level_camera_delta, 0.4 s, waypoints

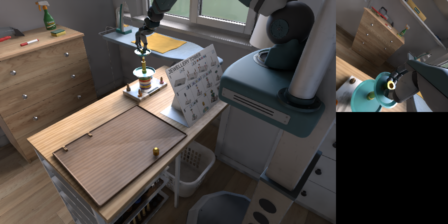R -141 458 1148, 0 100 0, -64 0 76, 17, tips 14 30 124, 23 62 125, 6 63 125. Base. Camera 1534, 0 61 79, 100 0 0

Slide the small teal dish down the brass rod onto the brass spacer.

R500524499500500500486t501516495i500493498m500492497 B500500499
